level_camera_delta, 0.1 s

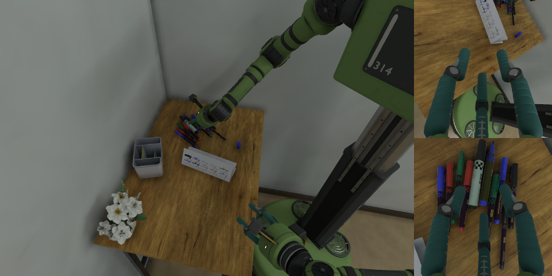R -48 731 779, -40 73 55, 26 -48 84, 52. L 108 611 283, -42 46 78, 27 -76 59, 42. Camera 799, -1 73 68, 100 1 0

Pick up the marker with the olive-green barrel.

R498524504500500500500 L500500500
